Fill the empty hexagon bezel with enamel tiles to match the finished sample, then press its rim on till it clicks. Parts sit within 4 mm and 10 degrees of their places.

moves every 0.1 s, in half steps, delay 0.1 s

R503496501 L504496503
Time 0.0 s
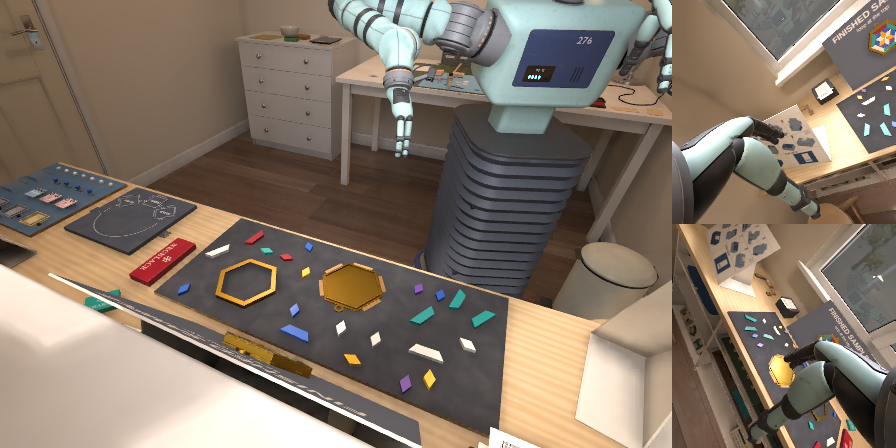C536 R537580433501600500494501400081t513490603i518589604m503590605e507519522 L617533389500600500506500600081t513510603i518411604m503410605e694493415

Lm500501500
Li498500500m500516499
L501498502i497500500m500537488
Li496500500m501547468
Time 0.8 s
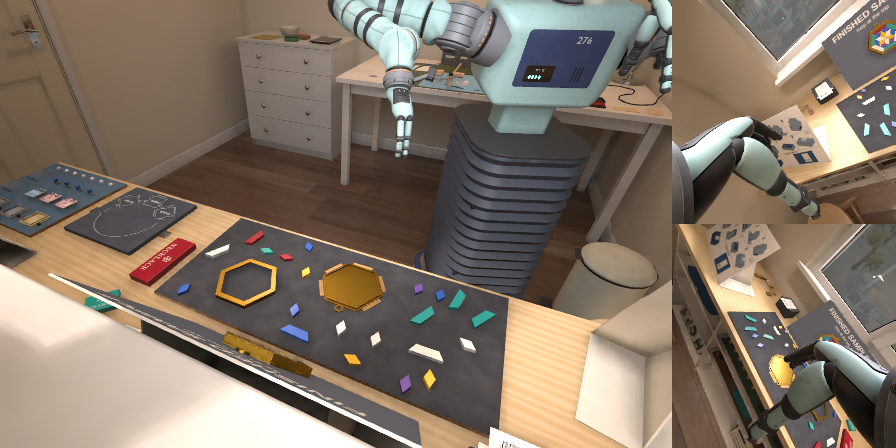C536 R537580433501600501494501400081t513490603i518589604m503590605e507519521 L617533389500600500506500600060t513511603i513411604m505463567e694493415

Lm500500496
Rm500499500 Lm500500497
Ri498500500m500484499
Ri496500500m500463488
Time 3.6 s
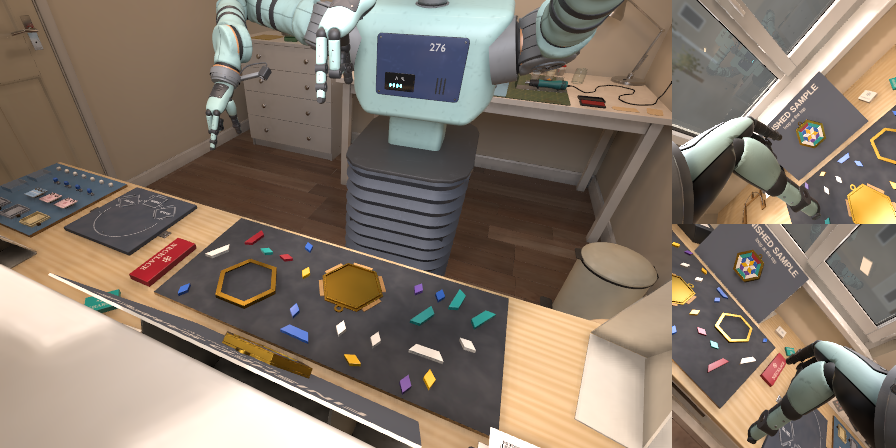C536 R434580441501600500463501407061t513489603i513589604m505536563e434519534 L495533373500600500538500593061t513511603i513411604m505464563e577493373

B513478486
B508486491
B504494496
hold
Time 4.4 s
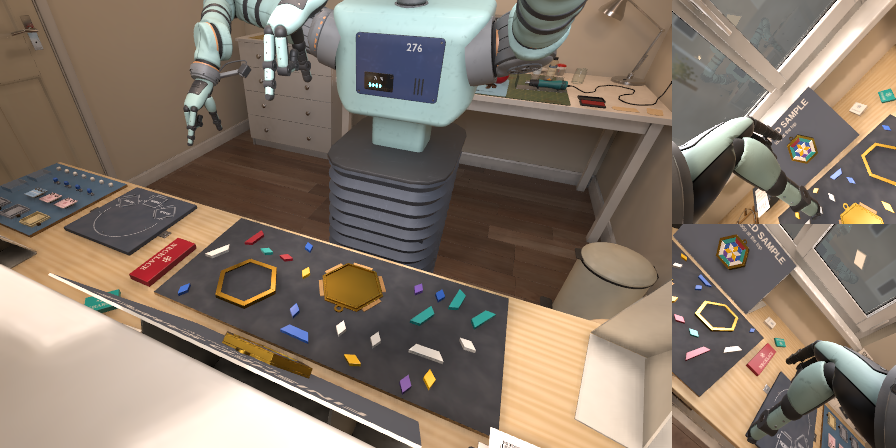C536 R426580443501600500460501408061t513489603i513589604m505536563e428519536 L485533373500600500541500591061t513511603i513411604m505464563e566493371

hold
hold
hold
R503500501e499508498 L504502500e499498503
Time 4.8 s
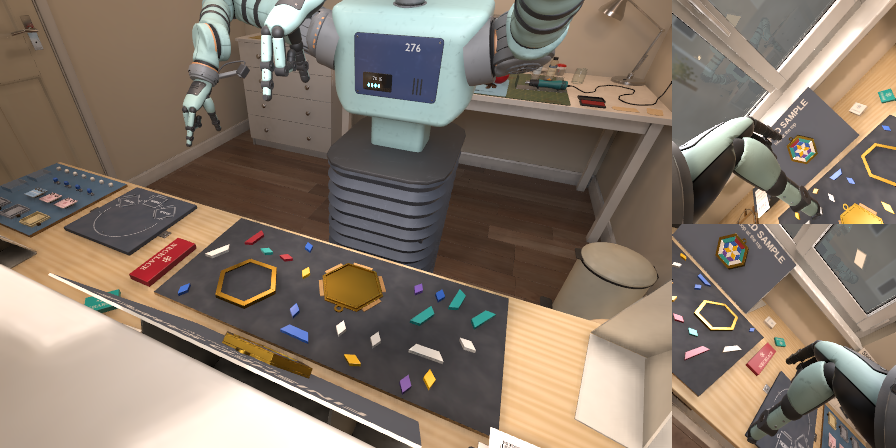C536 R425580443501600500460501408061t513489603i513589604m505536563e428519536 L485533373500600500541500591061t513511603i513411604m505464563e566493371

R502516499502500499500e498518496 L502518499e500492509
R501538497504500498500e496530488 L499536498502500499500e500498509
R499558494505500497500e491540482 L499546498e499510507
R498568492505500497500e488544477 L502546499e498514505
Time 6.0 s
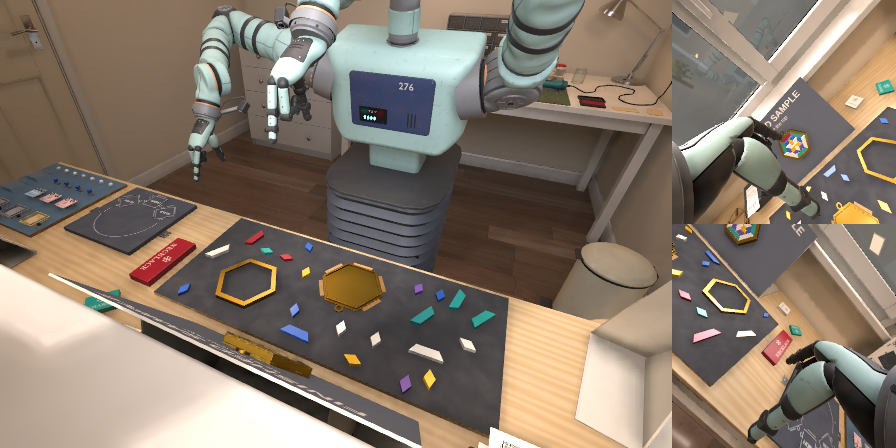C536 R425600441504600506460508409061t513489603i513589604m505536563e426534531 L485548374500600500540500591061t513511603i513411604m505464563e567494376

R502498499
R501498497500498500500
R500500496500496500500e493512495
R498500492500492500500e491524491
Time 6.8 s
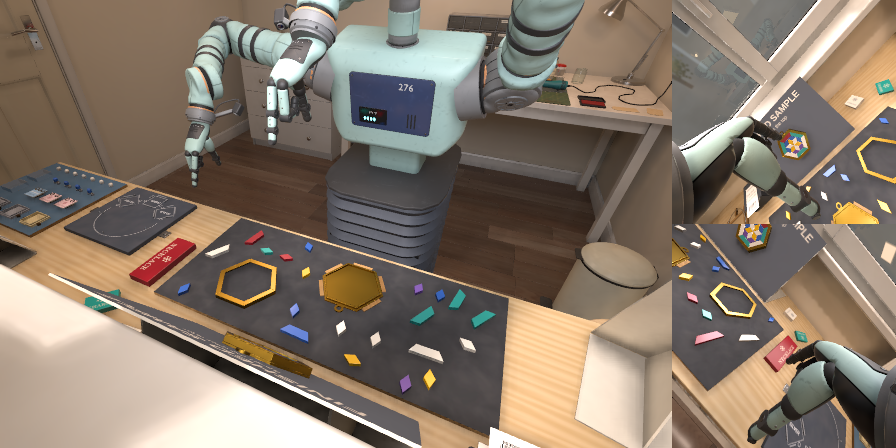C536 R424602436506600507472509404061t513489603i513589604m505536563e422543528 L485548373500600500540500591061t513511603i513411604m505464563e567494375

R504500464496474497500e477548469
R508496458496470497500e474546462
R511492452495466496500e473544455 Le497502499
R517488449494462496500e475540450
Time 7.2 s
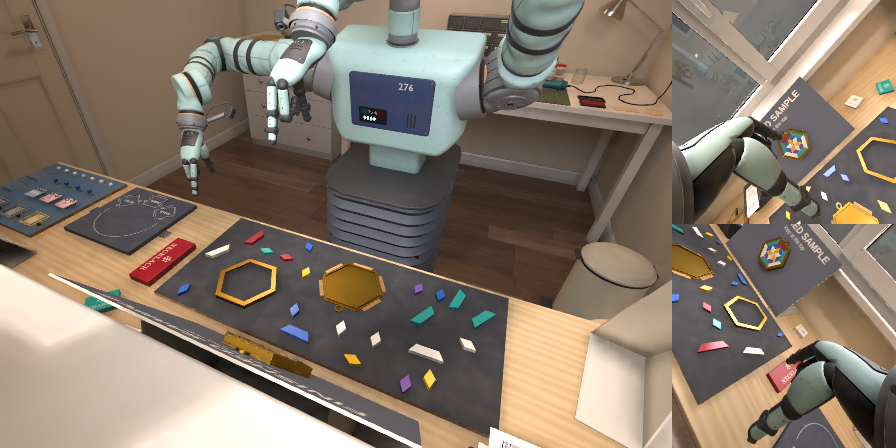C536 R425602426507599507495507400061t513489603i513589604m505536563e416553520 L485548373500600500540500591061t513511603i513411604m505464563e567494376

R520486447493460499500e474538444
R520480447493460499500e474530441
R521476449491460500500e477520442
R522472451490460503500e480514443
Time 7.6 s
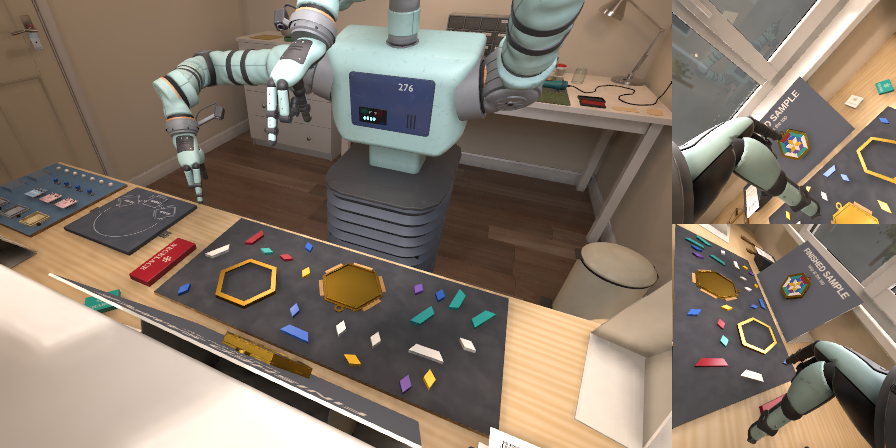C536 R429598414506600504526502404061t513489603i513589604m505536563e411558507 L485548373500600500540500591061t513511603i513411604m505464563e567494376

R523472457492462502500
R521470462492466502500
R518472469491472505500e489500456
R514476475493476504500e491496464
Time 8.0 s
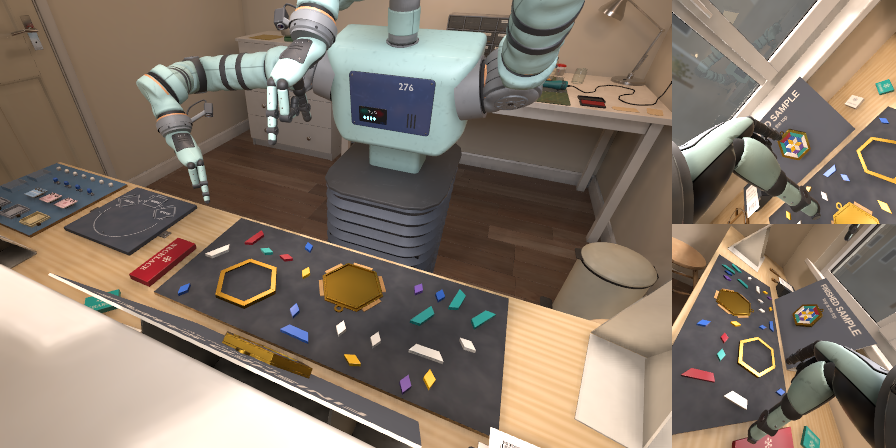C536 R433593405503600500551498414061t513489603i513589604m505536563e408559496 L485548373500600500540500591061t513511603i513411604m505464563e567494376

R511480481494482501500e494498471
R508486489496490500500
R505492497498496501500
hold
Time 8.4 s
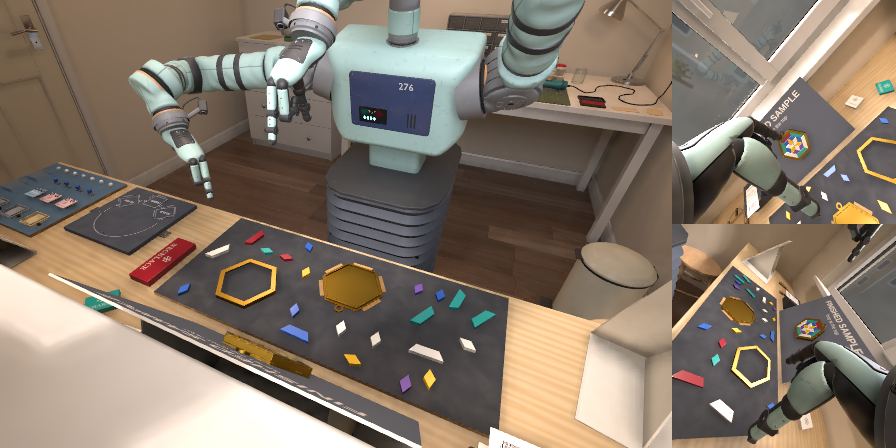C536 R434590402502600497559497419061t513489603i513589604m505536563e407558492 L485548373500600500540500591061t513511603i513411604m505464563e567494376

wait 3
R504494503
R504492503
hold
hold
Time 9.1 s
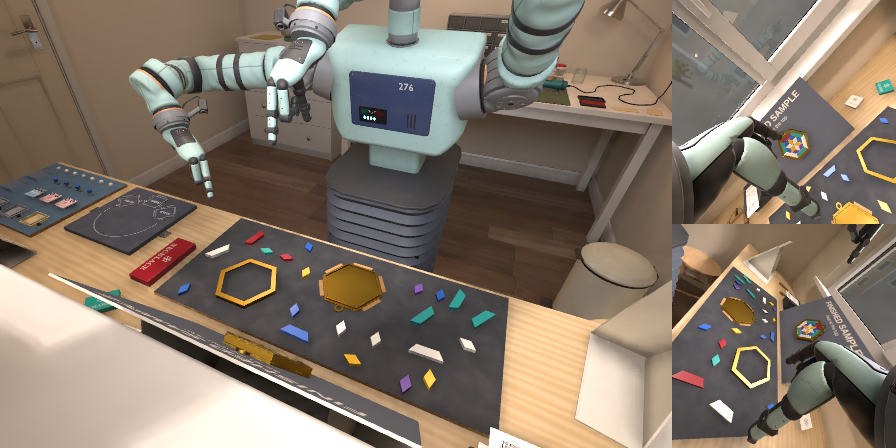C536 R435590402502600497559496419061t513489603i513589604m505536563e407558492 L485548373500600500540500591061t513511603i513411604m505464563e567494376

hold
R503504501t500502501i500498501 L515512499500512500500t500497501i500503501
R504512503t500510503i500491503m500500498 L529528494498528501500t500490503i500510503m500500498
R505522502t500504501i500496501m500500499 L545546486498544501500t500496501i500504501m500500499
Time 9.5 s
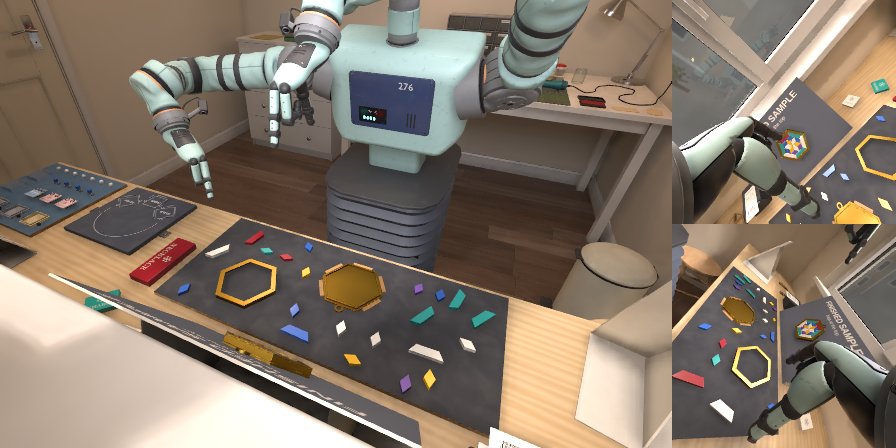C536 R435591402502600497559496419057t513492604i513586605m505536562e407559492 L488551373500600500550500587056t513507604i513415605m505464562e571497372

R504528500t500509502i500492502 L559560483500556500500t500491502i500509502
R503534501t500521502i500480502m500500498 L567570482501564502500t500479502i500520502m500500498
R501536502t500502499i500498498m500500501 L571578482501570502500t500499499i500499498m500500501
R501538502i500503495 L572582483500572500500t500503496
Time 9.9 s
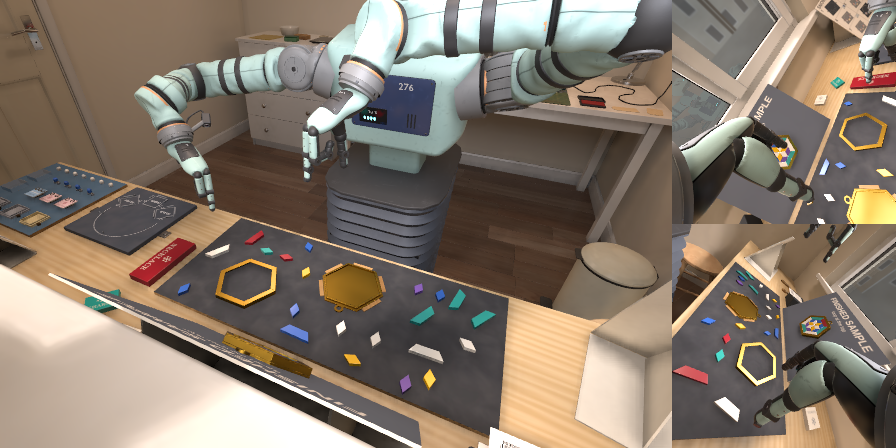C536 R435600402502600497559496419033t513508607i513570607m505536561e408564493 L502567369499600499584501554033t513493607i513431608m505464561e593516358

R503538501t500492495i500506492 L571584482500572500500t500506493i500491493
R504538503t500499493i500500493 L573588481501574502500t500500493i500500491
R502536504t500504491i500495491 L573590481501574502500t500496492i500504491
R501536502t500510488 L571590482501572502500t500494492i500508490
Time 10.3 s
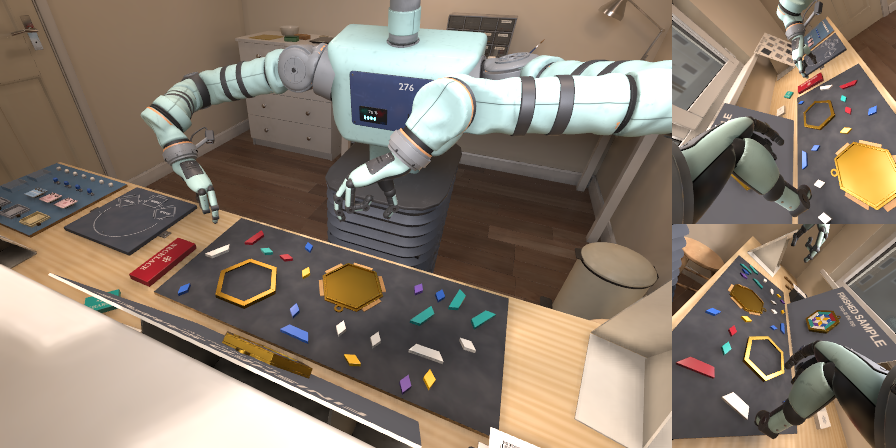C536 R435609402502600497559496419040t513503599i513574598m505536562e409570493 L517587364498600499600502500039t513496598i513426598m505464562e614536358

R503538501t500511491i500494494 L571594482503572501500t500494493i500505493
R501538502t500510495 L571596482502572499500t500491495i500504496
R501538502t500504498i500494498 L570594482500572500500t500494497i500505499
R501532502t501505499i500496499 L563588483500566500500t500492499i500505500
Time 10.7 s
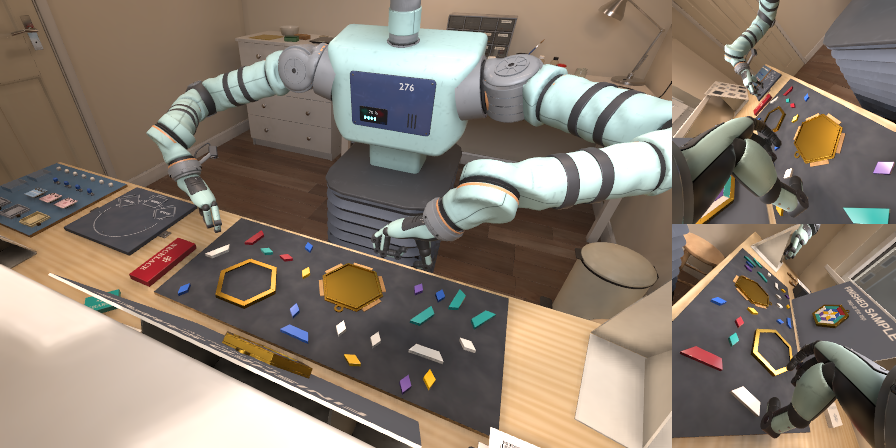C536 R435618402502600497559496419026t513514591i513567592m505536562e411576493 L533609360497600502585503447027t513487591i513433592m505464562e622551361

R501526502i500495500 L554576488500556500500i500505500
R501520502i500495500 L540554491500542500500t501497500i501505500
R502514504t500501500i501495500 L529536494500530500500i501505500
R502506504i501496500 L517520498499518498500
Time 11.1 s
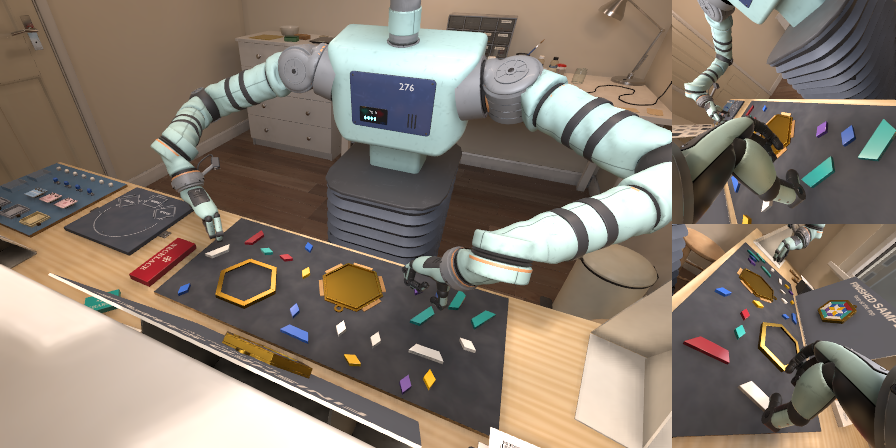C536 R435623402502600497559496419019t514517590i514561591m505536562e412579494 L542622358497600503563504422019t514483591i514439592m505464562e622559361

R501502502t500501500 L509510500499508498500t500499500
Rt500503500i500499500 L504502500499504498500t500497500
Rt500503499i500496498m500500499 Lt500498499i500504499m500500499
Rt500501500i499500500m500501500 L500498500t500499500i499500500m500499500
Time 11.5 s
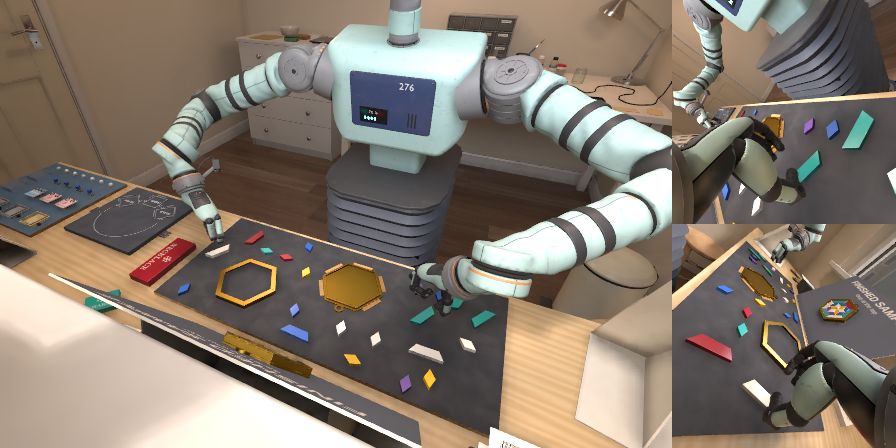C536 R435624402502600497559496419015t514520590i514558591m505536562e412579494 L544624358498600503559504420015t514481591i514442592m505464562e621560361

Rt500502500i500497500m500500499 Li500499500m500500501
Rt500500501i500502501m500500501 Lm500500501
hold
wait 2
L502496504
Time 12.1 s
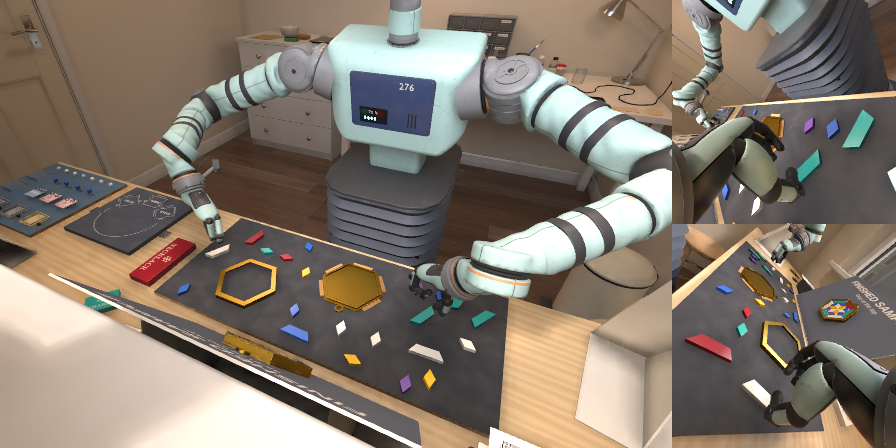C536 R435624402502600497559496419015t514520591i514559591m505537563e412579494 L543624357498600503559503420016t514481591i514441592m505463563e621560361

L502494504
hold
hold
hold
R501514502
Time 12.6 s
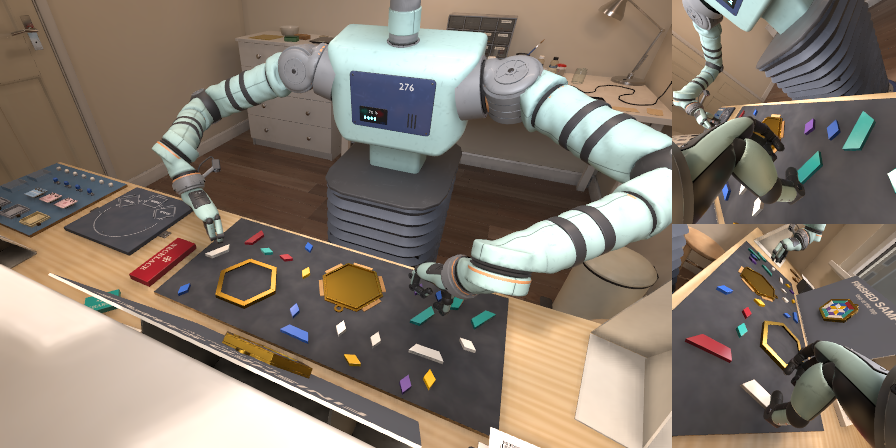C536 R435624402502600497559496419015t514520591i514559591m505537563e412579494 L544623358498600503559503420016t514481591i514441592m505463563e621560361

R501532502
R501536502500498500500
R501534502e513530495
R501528502
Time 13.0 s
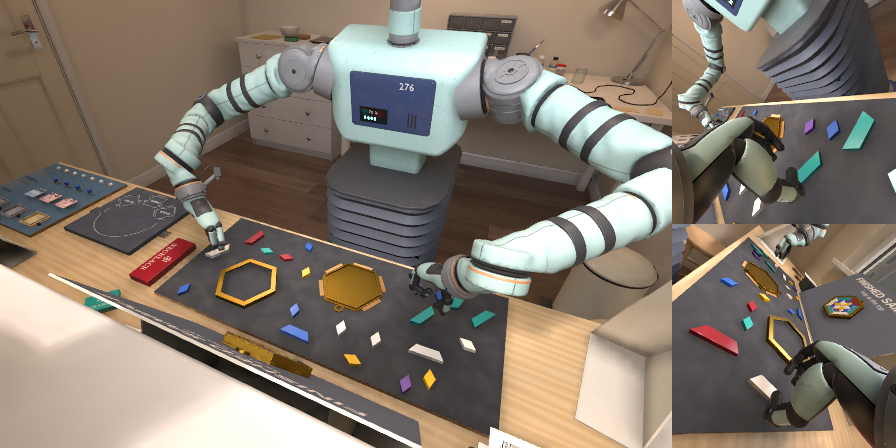C536 R435631402502600497560496420015t514520591i514559591m505537563e415585493 L544623358498600503559503420016t514481591i514441592m505463563e621560361

R504520503t501503500i500497500
R501512502t501505500i500495500
R501504502
Ri500495500
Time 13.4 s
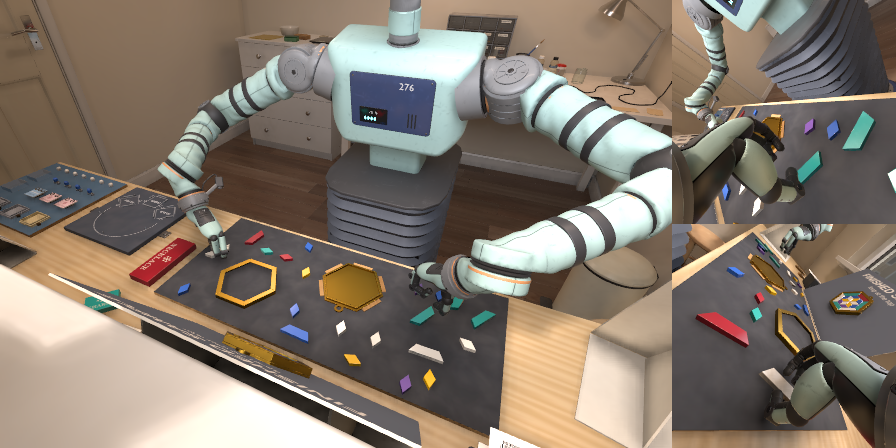C536 R435636402502600497560497420010t515523591i514556592m505537563e416587493 L544623358498600503559503420016t514481591i514441592m505463563e621560361

Ri501495500
Rt500501500i501495500
Rt500499500i500499500
Rt500500499i500498499m500500499
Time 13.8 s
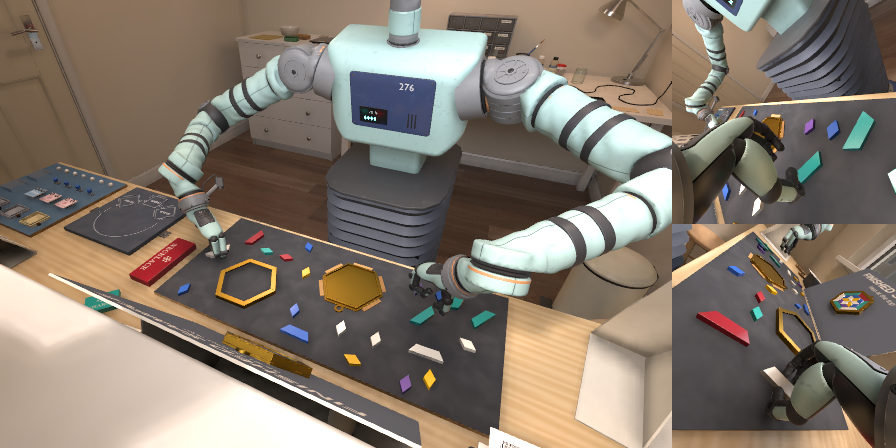C536 R435636403502600497560497420007t515525591i515552592m505537563e416587494 L544623358498600503559503420016t514481591i514441592m505463563e621560361

Rt500503498i500497498m500500497
Rt500505497i501495497
Rm500500497
R501496502t501506498i501494498m500500497
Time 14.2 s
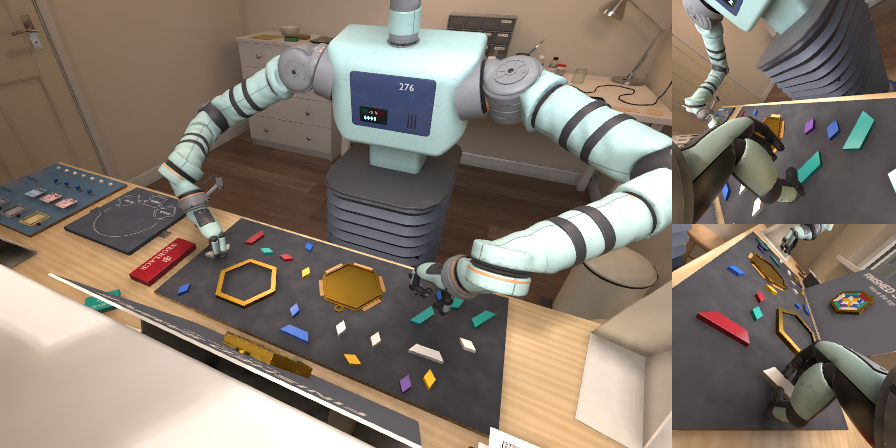C536 R435636403502600497560497420006t515525590i515551591m505537560e416587494 L544624358498600503559503420016t514481591i514441592m505463563e621560361

R501484502
R504472500m500500497
R521466496
R543466492
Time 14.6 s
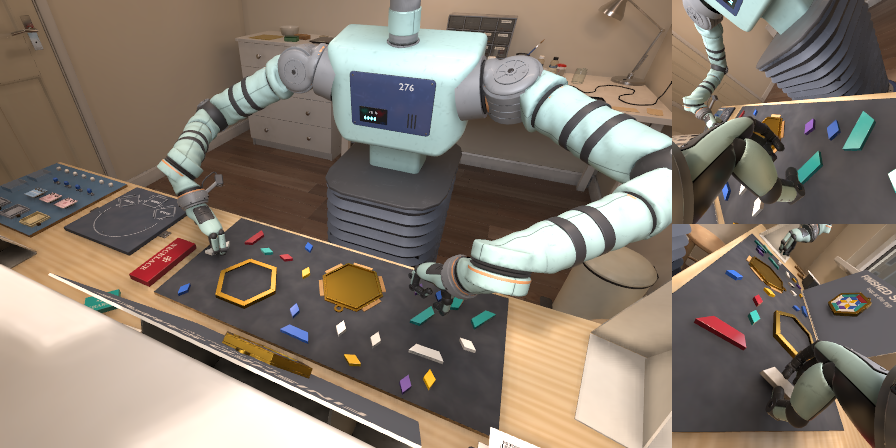C536 R436632402502600497560497420006t515525590i515550592m505537557e415585493 L544623358498600503559503420016t514481591i514441592m505463563e621560361

R569472485m500500498
R590478479500502500500e504524460
R604484476e514538448
R612488474m500501498e519542436 L501498502
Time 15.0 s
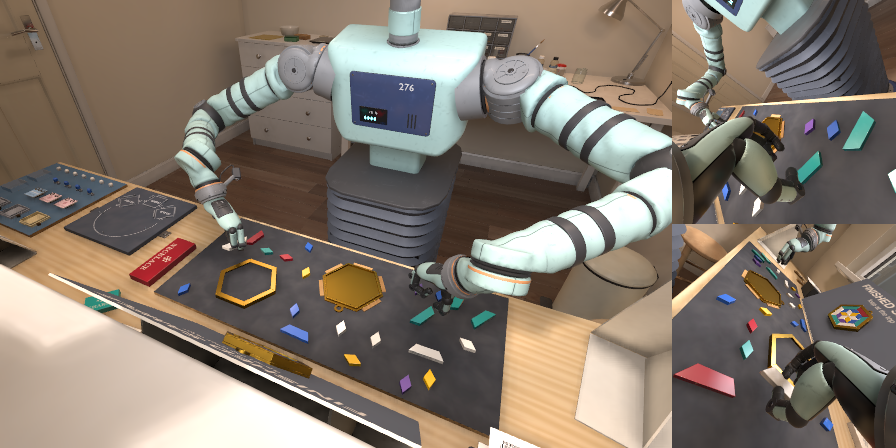C536 R452627398502600498559497419006t515525590i515550592m505537555e416589485 L544624358498600503559503420016t514481591i514441592m505463563e621560361

R615488475e528544427
R615490475e536548421
R615490475e545548416
R613490476e553544415
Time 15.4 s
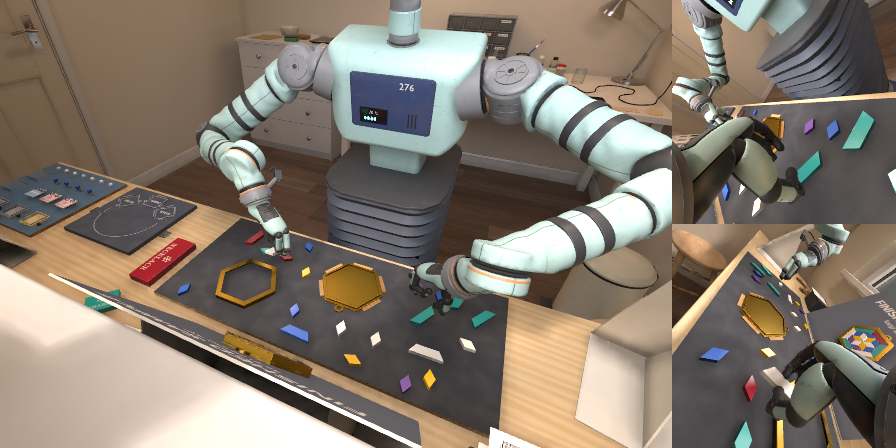C536 R478625392501600498559497419006t515525590i515550592m505538553e423599468 L544624358498600503559503420016t514481591i514441592m505463563e621560361

R603490477e555534423
R589492481
R565494487 L500498504
R543494492
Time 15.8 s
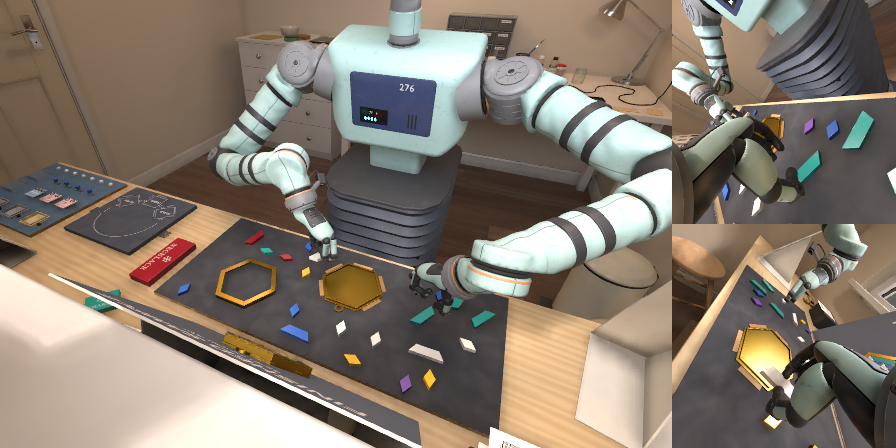C536 R500624387501600498559497419006t515525590i515550592m505538553e434605453 L544624358498600503559503420016t514481591i514441592m505463563e621560361

R525494496499502498500
R512496501
R505496502
hold
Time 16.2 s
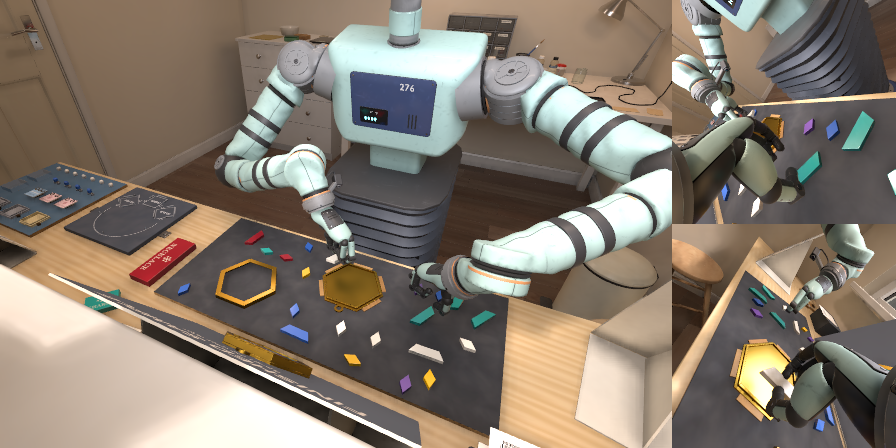C536 R505624386502600497558497419006t515525590i515550592m505538553e437606450 L544624358498600503559504420016t514481591i514441592m505463563e621560361

hold
hold
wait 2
R496498502
L499496503
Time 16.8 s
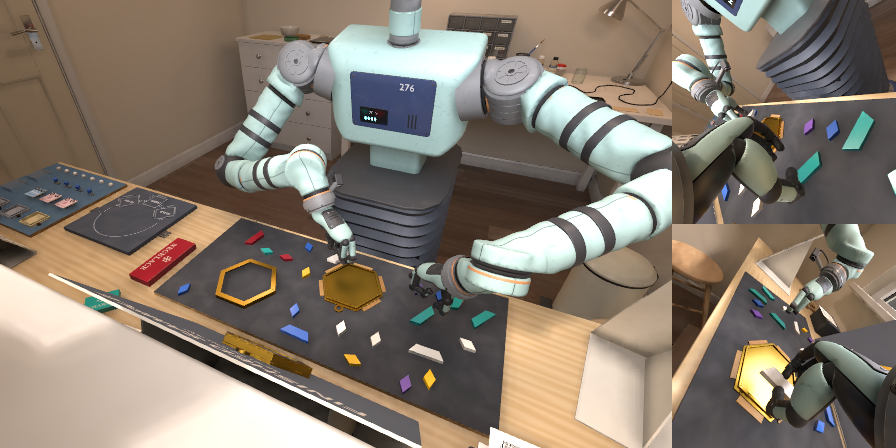C536 R504624386502600497558497419006t515525590i515550592m505538553e437606451 L544624358498600503559504420016t514481591i514441592m505463563e621560361

hold
hold
R499516503498504501500 L499516503
R499534503498508501500 L499532503
R499534503500508500500 L498536501
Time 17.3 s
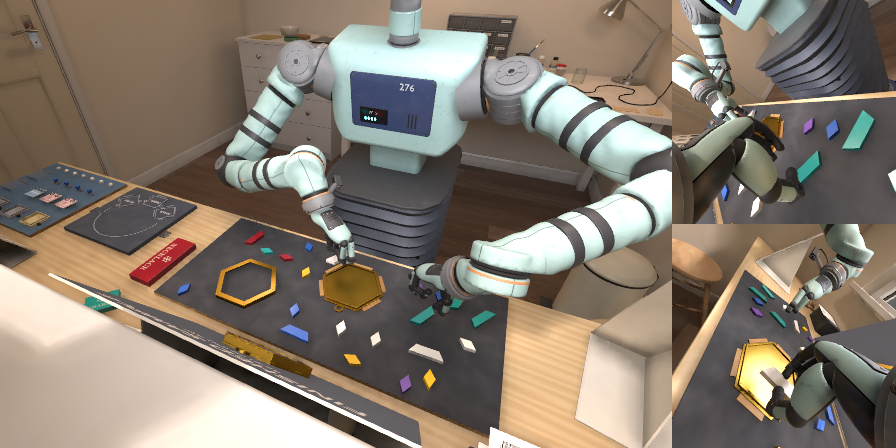C536 R504627386502600497556496418006t515525590i515550592m505538553e438608453 L543627358498600503559504420016t514481591i514441592m505463563e620562361

R499528503 L498536501
R499520503 L499528503e491514500
R499512503t500504499i501496498 L502520504t500497500i500503500e493508499
R499506503t500501499i500498499 L501510502t500495500i500505500
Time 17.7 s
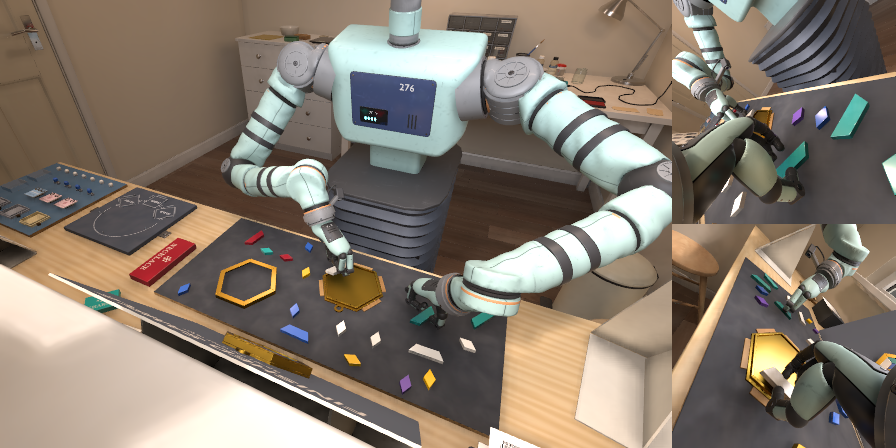C536 R504633386502600497554497416006t515525590i515550592m505538553e439610456 L543634358498600503559504420016t514480591i514441592m505463563e619566361

R500502500t500499500i500501500 L499504503
R500500500t500498500 L499500503t501497500i501505500
R499498503501500502500t500497500i500502500 Li501505500
R497500504507500505500t500497500i500502499 Lt501498500
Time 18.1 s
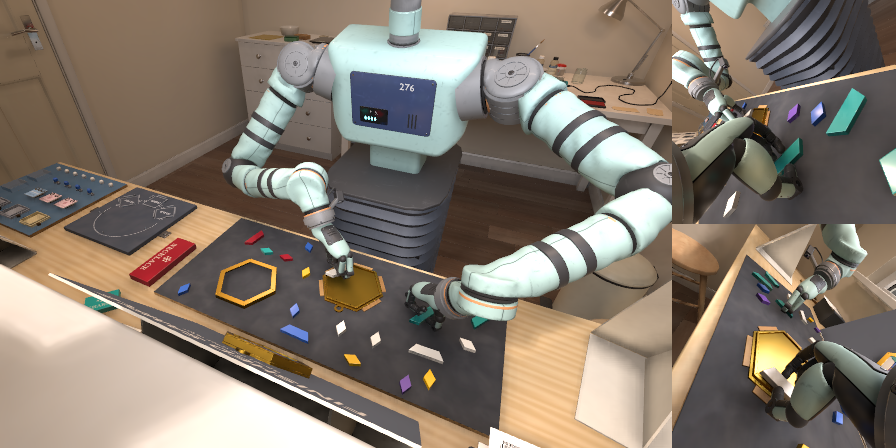C536 R504634386502600497554497416008t515524590i515552592m505538553e439610456 L543636358498600503559504420008t514476591i515447592m505463563e618566361

R498500505513500507500i500502500 Lt500497500i500501500
R499498507t500498501 Lt500500499i500501499m500500499
R497496508t499497500i499504500 L501498502t500498498i500504498m500500498
R496496506501500502500t499498500i499506499m500499504 Lt500496497i501506497m500500497
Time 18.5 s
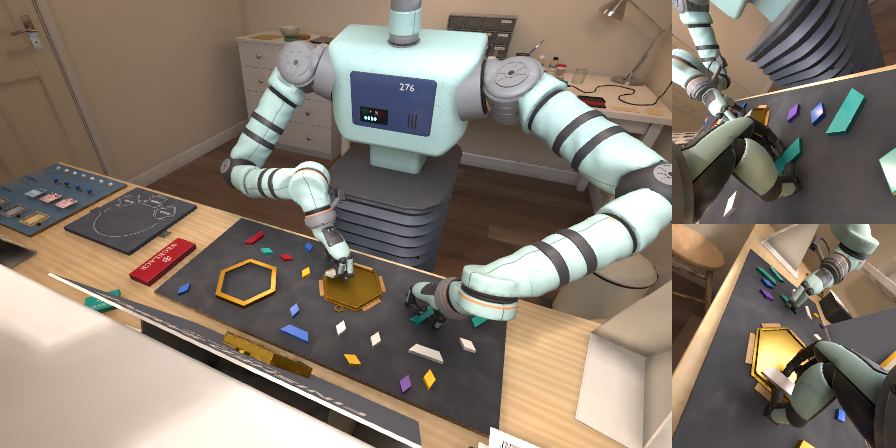C536 R503634387498600503554504416012t515521590i515555592m505538553e439609454 L543636358498600503559504420007t514475591i515448592m505463562e619566361

Rm500500505 Lm500500497
R499496503m500500505 Lt501494498i501506498m500500497
Ri500500501m500500505 Lm500500497
Rm500500504
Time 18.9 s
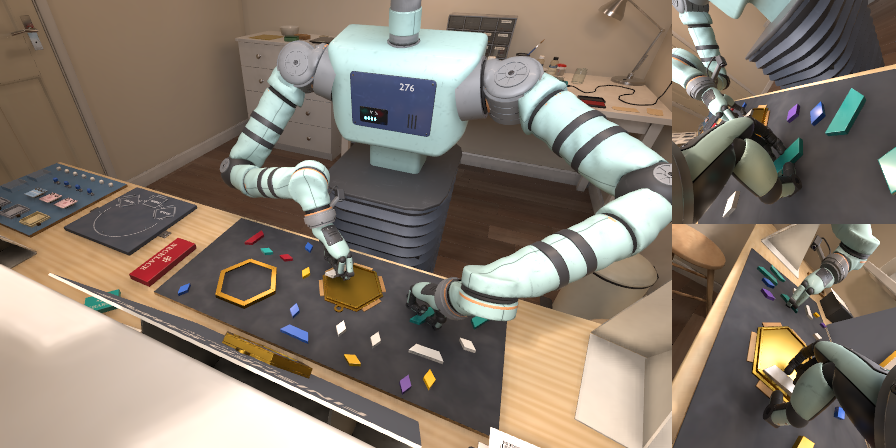C536 R503634387497600503554504416016t514520590i514560591m505537558e439608453 L543636358498600503559504420006t515475590i515450591m505463559e619567361

Rm500499503 Li501506497m500500497
R501496502i500499500m500500502 L499494503
R501484502 L499484503
R498472501 L499472503501502502500m500500498
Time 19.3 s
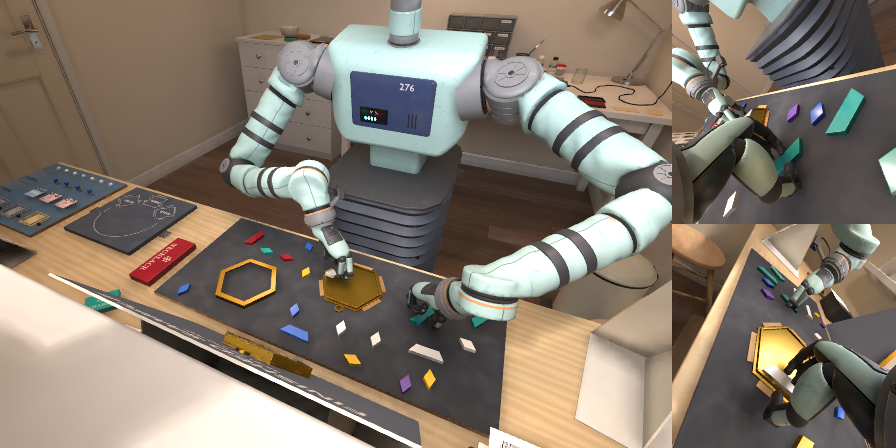C536 R503634387497600503554504416016t514520590i514559592m505537562e439608453 L543635358498600503559504420006t515475590i515450592m505463555e619566361

R488462495499502498500 L490466512501510502500
R478456487497504499500 L479466524500522500500
R463458476497508499500 L464470539500536500500m500499499
R453464465496510497500e482480491 L454478550500546500500
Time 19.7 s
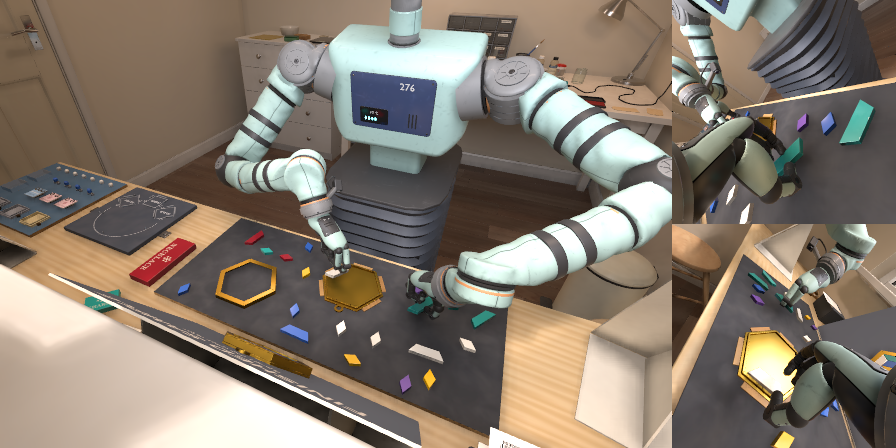C536 R500625385498600502552503415016t514520590i514559592m505537562e435604450 L540629362498600504549504413006t515475590i515450592m505463554e614564359

R444474461496510497500e483484497 L447484559500554500500
R442484460496512497500e485486501 L444486562500558500500
R441494458496512500500e488490504 L442488563500560500500
R442502460496512500500 L444488562500558500500
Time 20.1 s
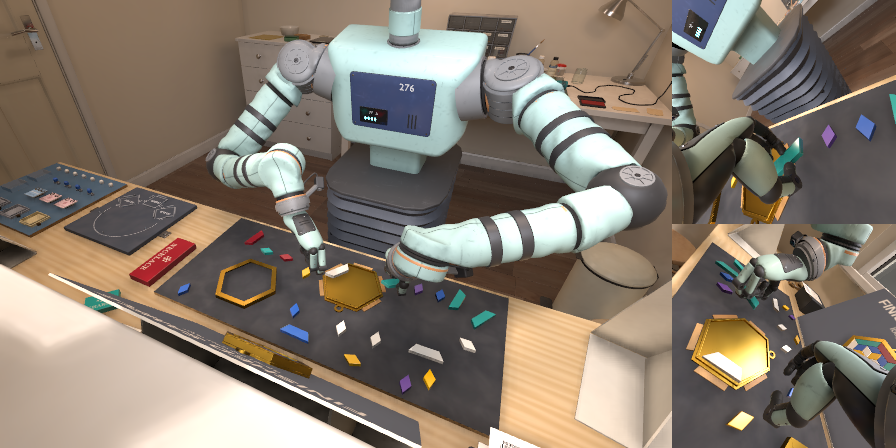C536 R487621375500600500545500411016t514520590i514559592m505537562e432600450 L528626374499600504508504400006t515475590i515450591m505462553e594566355

R448506464496512497500 L449490555500552500500
R455508469495510498500 L457490549500546500500
R466506477496506500500 L469492536498534501500
R478502484498504501500 L479494524498522501500
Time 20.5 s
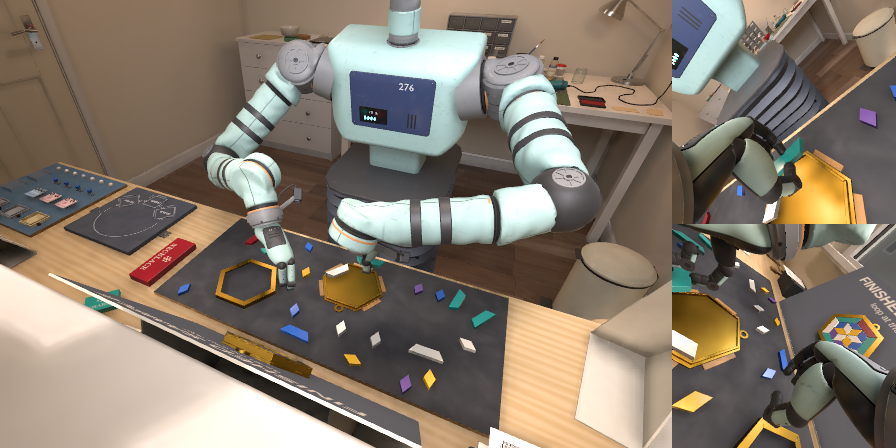C536 R476623367501600497538497407016t514520590i514559592m505537562e430600451 L517624386501600504470504405006t515475590i515450591m505462553e576566356

R489500492498504501500 L490496516500514500500
R496500497 L496496509
R499498498 L497496504501502502500
hold
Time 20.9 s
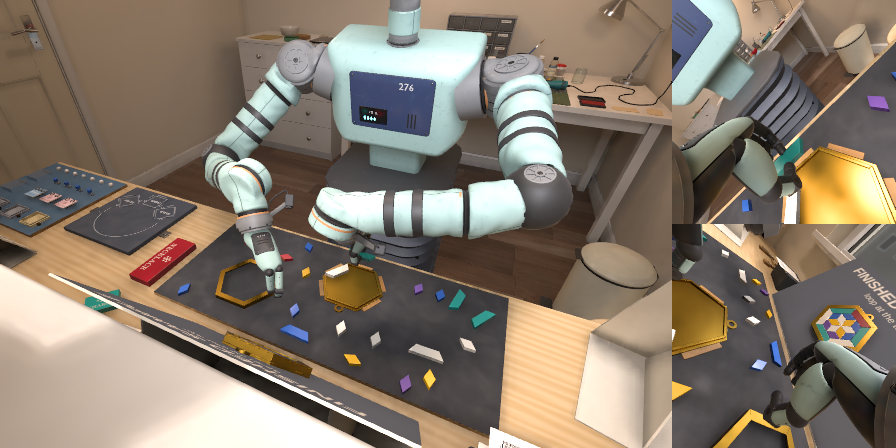C536 R473624365501600497536497407016t514520590i514559592m505537562e430600451 L515624388501600504462504408006t515475590i515450591m505462553e572566356

hold
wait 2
L504498503
R504496503 L505498502
hold
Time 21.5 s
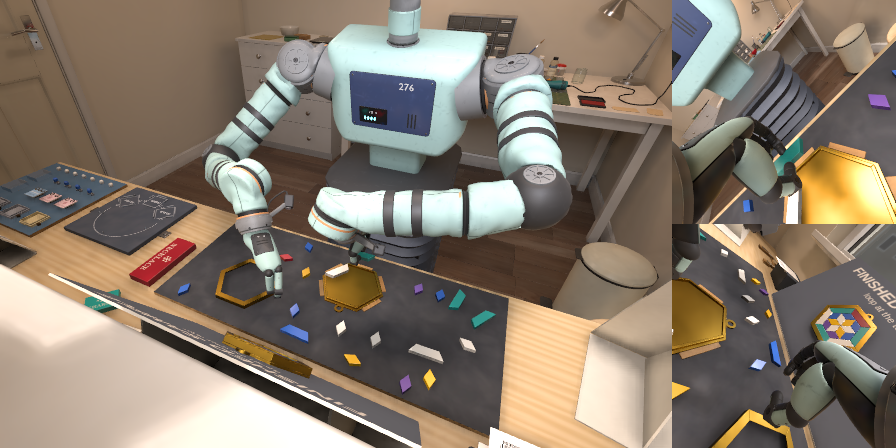C536 R473624365501600497536496407016t514520590i514559592m505537562e430600451 L515624388501600504462504408006t515475590i515450591m505462553e572566356

R503498501
hold
hold
L501516502499502498500
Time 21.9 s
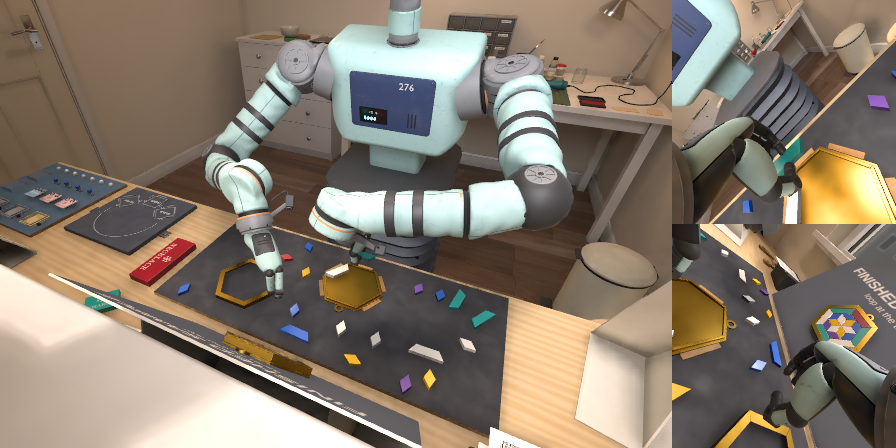C536 R473624365501600497536496407016t514520590i514559592m505537562e430600451 L515624388501600504462504408006t515475590i515450591m505462553e572566356

L501532502499504498500
L501534502498504501500
L503530501t499495498m500500499
L503520501
